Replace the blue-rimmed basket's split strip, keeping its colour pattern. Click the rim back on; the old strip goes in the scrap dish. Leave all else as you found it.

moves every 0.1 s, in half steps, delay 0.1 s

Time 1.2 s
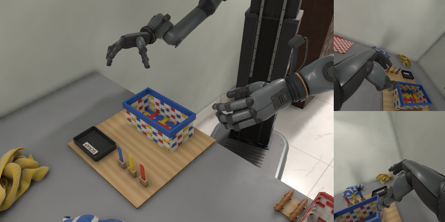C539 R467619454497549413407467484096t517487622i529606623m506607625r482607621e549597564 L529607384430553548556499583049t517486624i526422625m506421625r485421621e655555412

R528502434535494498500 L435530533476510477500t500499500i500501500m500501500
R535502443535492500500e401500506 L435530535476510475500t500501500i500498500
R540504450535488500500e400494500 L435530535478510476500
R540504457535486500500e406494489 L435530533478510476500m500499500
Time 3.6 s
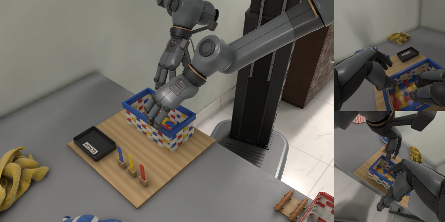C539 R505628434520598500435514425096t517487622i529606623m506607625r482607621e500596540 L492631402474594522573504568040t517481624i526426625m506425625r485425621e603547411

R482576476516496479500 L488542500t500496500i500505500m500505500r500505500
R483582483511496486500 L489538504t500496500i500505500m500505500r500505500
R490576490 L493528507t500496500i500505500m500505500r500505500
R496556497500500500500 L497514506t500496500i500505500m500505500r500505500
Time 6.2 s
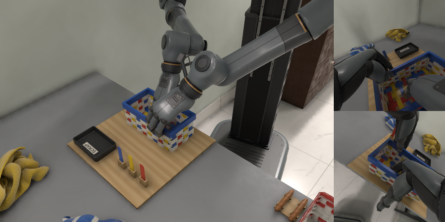C539 R502652430526597504438520424096t517487622i529606623m506604624r481613620e502597537 L490639404473594522573505568001t517457622i525440625m506440624r486441621e600555415

Rr500497501 L496490497
Rm500512500r500496501 L496484497
Rm500513500r500495501 L497490495
Rm500513500 L495492495
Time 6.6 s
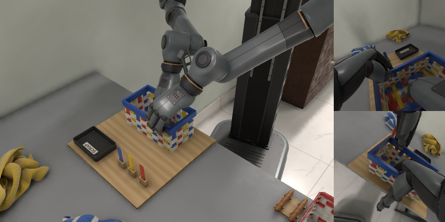C539 R502652430526596504438520424096t517487622i529606623m506605624r482609620e502597537 L490636404473594522573505568000t517457622i525440625m506440624r486442621e601553414

Rm500514500r500497501
Rm500514499r500499501
Rm500515499
Rm500515498
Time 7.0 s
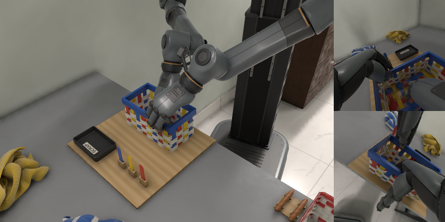C539 R502651430526597504438520424096t517487622i529606623m506605625r482607621e502597537 L490635404473594522573505568000t517457622i525440625m506441624r486442621e601552414

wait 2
Rm500516497 L495506493
L494508491
Rm500516497 L492510490
Rm500516497
hold
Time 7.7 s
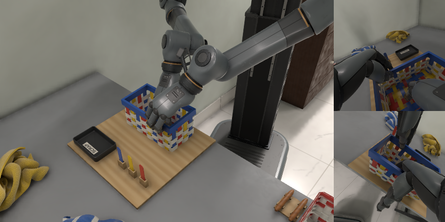C539 R502651430526597504438520424096t517487622i529606623m506606625r482607621e502597537 L489636403473594522573505568000t517457622i525440625m506441624r486442621e600552414

Rm500516497
hold
R499530506m500517497r500500499
R499508506
R497484504 L495502495
R498462500 L497494495
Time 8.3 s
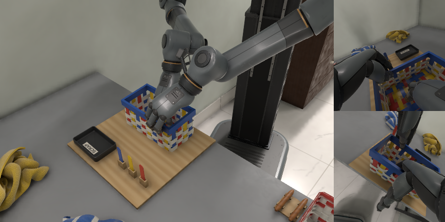C539 R502651431528596506438523425096t517487622i529606623m506618623r482607620e502597537 L489636403474594522573505568000t517457622i525440625m506441624r486442621e600552414

R502434500m500494501r500500501e481488492 L498486498e497480495
R509414506502500498500m500487503e479488492 L502482502
R513406508497500504500m500486502e487490496 L506482499
R517410509491502515500e495494505 L512486490
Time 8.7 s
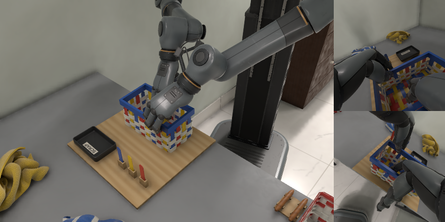C539 R503635431530595508438526426096t517487622i529606623m506613624r482607621e498595536 L489633402474594522573505568000t517457622i525440625m506441624r486442621e600549413

R517424509486504520500m500496500e498496512 L518488481
R515444509486504520500 L524492478
R511462508489504516500 L527492472
R507482505494502509500 L527492474
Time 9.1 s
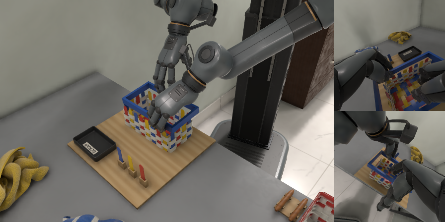C539 R506620433516599498434509426096t517487622i529606623m506607624r482607621e498595539 L493631398474594522573505568000t517457622i525440625m506441624r486442621e605546410

L522494480
L512498490
L503500496
R500500500
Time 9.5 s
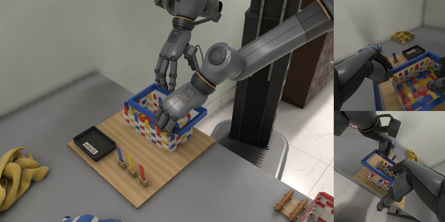C539 R506619433514599497433507426096t517487622i529606623m506607624r482607621e498595539 L497630395474594522573505568000t517457622i525440625m506441624r486442621e607545409

Lt508464477m500513493
hold
hold
hold
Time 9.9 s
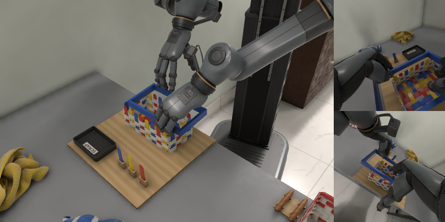C539 R506619433514599497433507426096t517487622i529606623m506607624r482607621e498595539 L497630395474594522573505568000t518457622i525440625m506441624r487443620e607544409

hold
L502498502
L505496505
L505496505
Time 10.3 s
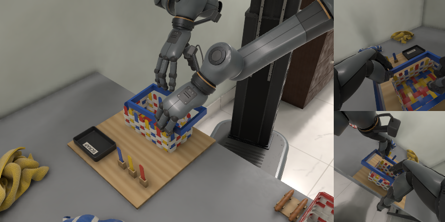C539 R506619433514599497433507426096t517487622i529606623m506607624r482607621e498595539 L497629395474594522573505568000t518457622i525440625m506441624r487443620e608544408

hold
hold
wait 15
Lt506464478i498527487m500513494r500504499
hold
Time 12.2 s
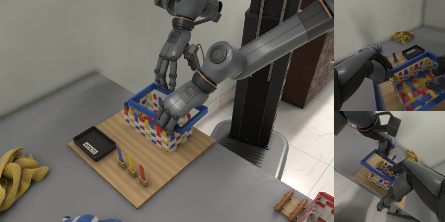C539 R506619433514599497433507426096t517487622i529606623m506607624r482607621e498595539 L497629395474594522573505568000t518457622i525440625m506441624r487443620e608544408

hold
Lr500506498
hold
hold
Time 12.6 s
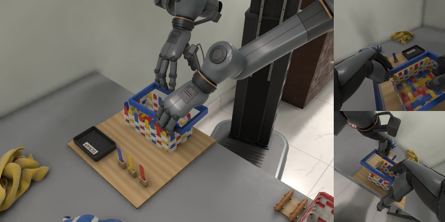C539 R506619433514599497433507426096t517487622i529606623m506607624r482607621e498595539 L497629395474594522573505568000t517457622i525440625m506441624r487443621e608544408

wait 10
Rm500495501r500499500
Rm500472497r502482501
Rm500446478r504449488
Ri500499500m500446461r505439463
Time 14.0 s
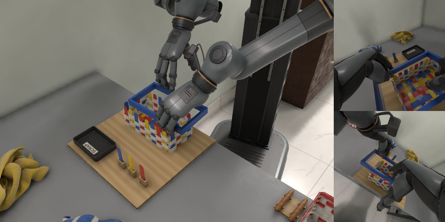C539 R506619433514599497433507426088t517487622i529606623m506578620r484585622e498595539 L497629395474594522573505568000t517457622i525440625m506441624r487443621e608544408

Rm500466455r503455448
Rr501481460
Rr500496482
Rr500499494
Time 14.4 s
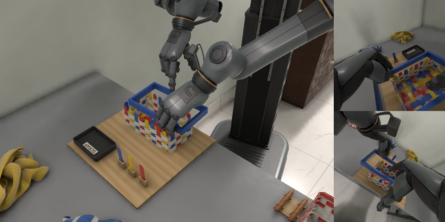C539 R506619433514599497433507426071t517487622i529605624m506544576r487539571e498595539 L497629395474594522573505568000t517457622i525440625m506441624r487443621e608544408

Rt500502501i499494502r500501496 L502500498
R493498503500508500500t500507502i499487502 L518500479
R483498503500518498500t500511502i499484501 L538500456500498500500
R477498504498526498500t500510501 L558500435
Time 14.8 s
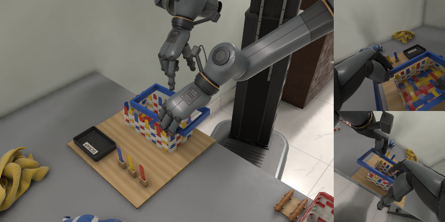C539 R504619434515599496429507430059t517493624i528593626m506544575r487540567e499595539 L501629391474594522573505568000t517457622i525440625m506441624r487443621e611544407

R473498505496532497500t500512500i499491499 L569500423502498500500
R472498507496534497500t500510500i499489500 L568492415503496505500
R470498509499534496500t500511500i499488500 L563484412502496511500
R468498508499534496500t500511500i499488500 L553476410503498517500
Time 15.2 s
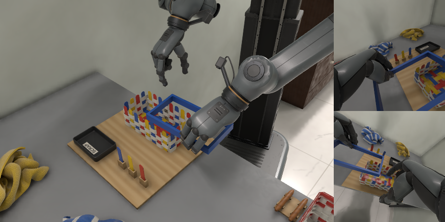C539 R498618435515598490414508450039t517506624i527579625m506544575r487540567e503597538 L516628373469593522571506570000t517457622i525440625m506441624r487443621e622541404

R470498507498534498500t500510500i500493500 L545468407504498521500
R470496507498534498500t500509500i500495500 L541466406504496525500
R470498507498532498500t500508500i500496500e506504489 L539466409504496525500e516518503
R477508502498526498500t500499500i500499500 L532472426504498521500
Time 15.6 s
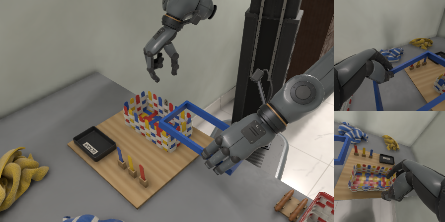C539 R492618437515598484404510473023t517518624i526571625m506544575r487540567e506599536 L524620352453585524568517572000t517457622i525440625m506441624r487443621e627543404

R486522499498520498500t500507499i499488498m500500498r500500499 L522480447503498515500
R496536497500512498500t500501500i500499500m500500499 L509488473501498508500
R505544493500504500500t500503500i500498500 L504496491
R510544492t500502500i501505501m500500501
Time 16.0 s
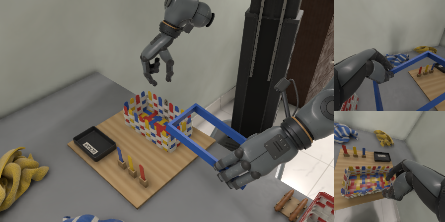C539 R490625436514597483402511483018t517521624i525567625m506544574r487540566e508600536 L527617345447581525566521573000t517457622i525440625m506441624r487443621e626545405

R507538493r500500501
R505524497
hold
R500502500
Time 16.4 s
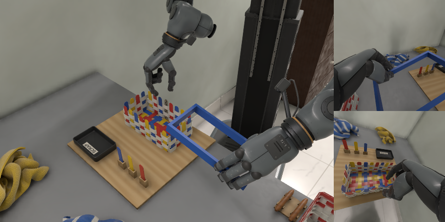C539 R491631435514597482402511482017t517523624i526569625m506544575r487540567e509601536 L527617345447581525566521573000t517457622i525440625m506441624r487443621e626545405

hold
hold
hold
R503518494t500505500i500495500
R504538491
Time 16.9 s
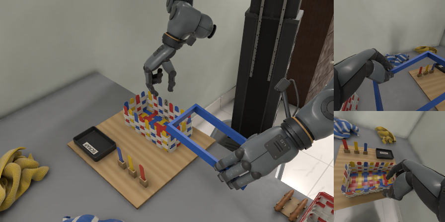C539 R491631434514597482402511482017t517523624i526569625m506544575r487540567e510601536 L527617345447581525566521573000t517457622i525440625m506441624r487443621e626545405

R504542491t500505500i500494500
R505536493t500504500i500494500e498500498
R503520496t500504500i500494500
R500506500t499504500i499494500
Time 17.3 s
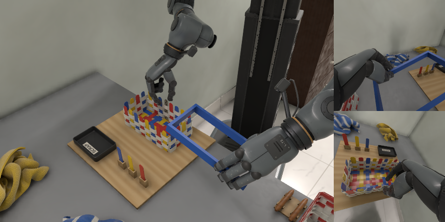C539 R492640433514597483402511482008t517529624i525562625m506544575r487540567e510601536 L527617345447581525566521573000t517457622i525440625m506441624r487443621e626545405

R500500500t499504500i499494500
Rt500504500i500494500
Rt500504500i499494500
Rt500505500i499494499
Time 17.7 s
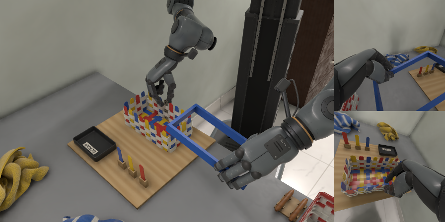C539 R492640432514597482402511482000t517533624i524555625m506544575r487540567e510601536 L527617345447581525566521573000t517457622i525440625m506441624r487443621e626545405

Rt500505500 Lt506465479i498527486m500513493
Rt500505500
Rt501502499i500498499
Rt501505498i500493498m500500498r500500498
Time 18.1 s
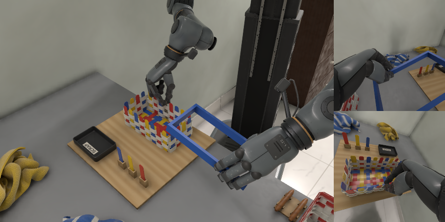C539 R492640432514597482402511482000t516537624i524551625m506544575r487540567e510601536 L527617345447581525566521573000t517458622i525440624m506441624r487443621e626545405

Rt501508497i499490496m500500497r500500497
hold
Ri499491496m500500497r500500497
Rt502509497m500500497r500500497
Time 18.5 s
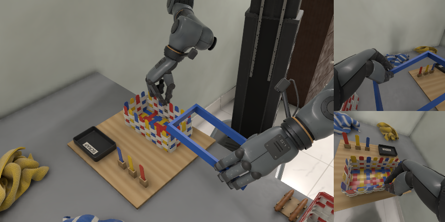C539 R492640432514597482402511482000t516538623i524549624m506544572r487541564e510601536 L527617345447581525566521573000t517458622i525440624m506441624r487443621e626545405

R500496500i499492497m500500497r500500497
R500474500m500500497r500500497
R500452500
R500440500t502508498m500500497r500500497 L500498500
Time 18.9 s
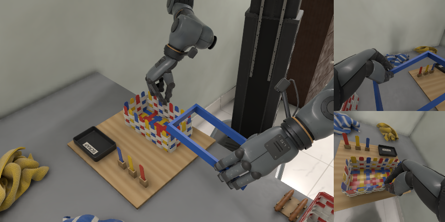C539 R492636432514597482402511482000t516538623i524549625m506544569r487541561e510601535 L527617345447581525566521573000t517458622i525440624m506441624r487443621e626545405

R502434502
R500426502m500500497r500501498
R488426498502500502500e482492474
R455452490502502511500e468486474
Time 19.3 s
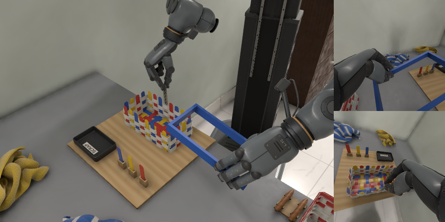C539 R492621432514597482402511482000t516538623i524549625m506544565r487541558e508600531 L527617345447581525566521573000t517458622i525440624m506441624r487443621e626544405

R422482482505502519500m500501498r500501499e461482479
R406502479504502523500e458480482
R403508476504502523500
R400510478504504525500
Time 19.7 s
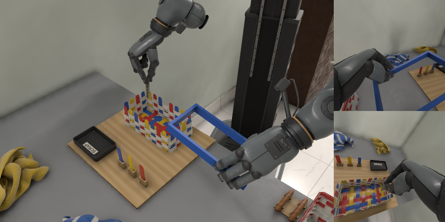C539 R475617429500599485401497484000t516538623i524549625m506545563r487542557e499596526 L527617345447581525566521573000t517458622i525440624m506441624r487443621e626545405

R403512476504504525500
R410522469504502523500
R417534463504502523500
R431548453502502523500
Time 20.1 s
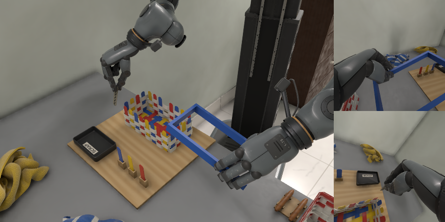C539 R453621423482598489403481486000t516538623i524549625m506545563r487542557e493592520 L527617345447581524566521573000t517458622i525440624m506441624r487443621e626544405

R445554447502502521500e494482446
R460548454501502516500
R472534466500500512500
R487520481
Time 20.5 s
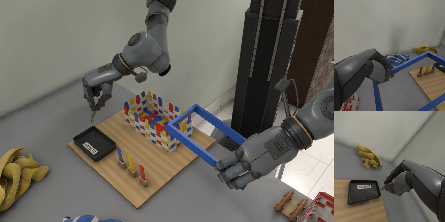C539 R441631413469595492406468487000t516538623i524549625m506545563r487542557e493588509 L527617345447581524566521573000t517458622i525440624m506441624r487443621e626544405

hold
hold
hold
hold
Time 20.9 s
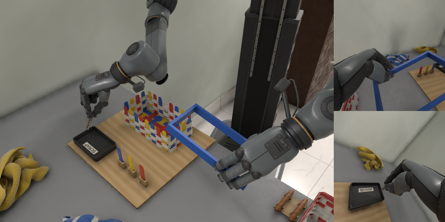C539 R440633412468594492407467486000t516538623i524549625m506545563r487542557e493588508 L527617345447581525566521573000t517458622i525440624m506441624r487443621e626544405

R497518493 L500500500
R494536487
R497542481
R506538479
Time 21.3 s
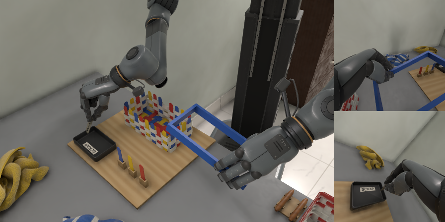C539 R439638410468594492407467486000t516538623i524549625m506545563r487542557e495588505 L527617345447581524566521573000t517458622i525440624m506441624r487443621e626544405

R513532474
R517532473
R517534473t503508497r500501499
R513536476
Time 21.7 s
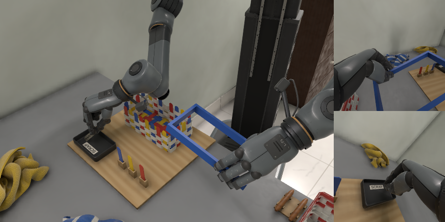C539 R442645404468594492407467486000t515539623i524549624m506545563r486542557e499587496 L527617345447581524566521573000t517458622i525440624m506441624r487443621e626544405

R508536479
R503530484
R499518492
hold
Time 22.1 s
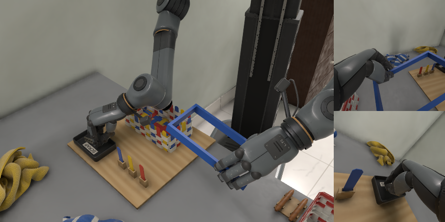C539 R443653400468594492407467486000t515539623i524549624m506545563r486543556e503585490 L527617345447581525566521573000t517458622i525440624m506441624r487443621e626544405

hold
Rt505507498i499491496
R500502502500502500500
hold
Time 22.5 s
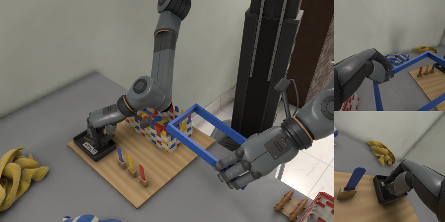C539 R443653400468594492407467486000t515539623i524549624m506545563r486543556e504585489 L527617345447581525566521573000t517458622i525440624m506441624r487443621e626545405

hold
R500496500t503506499i499494498
R500494500t501502499i500498499
R500494500t500499500i500501500
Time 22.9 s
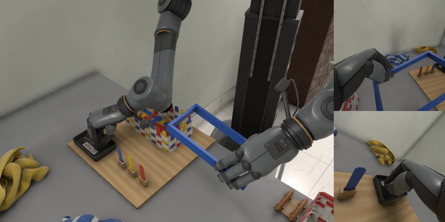C539 R443652400468594492407467487000t516539623i524550625m506545563r486543556e503585489 L527617345447581525566521573000t517458622i525440624m506441624r487443621e626545405

R502492500t500498500
R502488500t501499500i500503500
R500482500t501499499i500505500
R500462500t501495500i501514502m500499502r500499502
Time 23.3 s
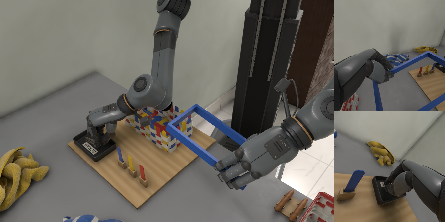C539 R443650400468594492406467487000t515535623i524548624m506545563r486543556e503586491 L527617345447581525566521573000t517458622i525440624m506441624r487443621e626545405

R500438500t502487500i502523500m500499505r500498506
R504416499500500498500t502485501i502519500m500500506r500497506e471498525
R512406492499498494500t501491500i501510499m500500506r500498507
R534430472497498481500t500498500i500502500m500500506r500499505
